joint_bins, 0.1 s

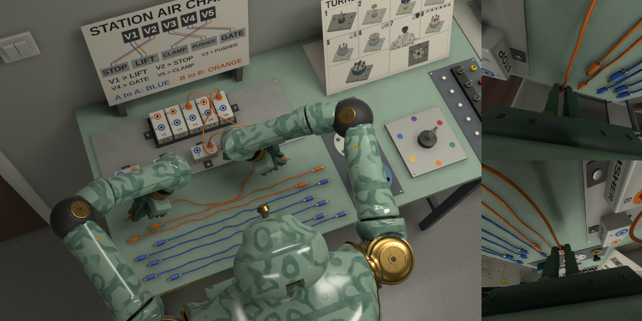R joints 114 15 -123 97 137 -119 34, 464 -188 57, -7 -60 -79, 99 -13 1, 12. L joints 114 23 -125 104 131 -118 33, 454 232 45, -7 60 -79, -99 -12 -1, 12. Torso joints 275. Base. Camera -51 175 1461, 36 -17 -92, -36 -93 3

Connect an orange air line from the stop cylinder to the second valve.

130 132 138 120 131 137 127 0 129 140 137 129 127 138 124 0 128 128 128 128
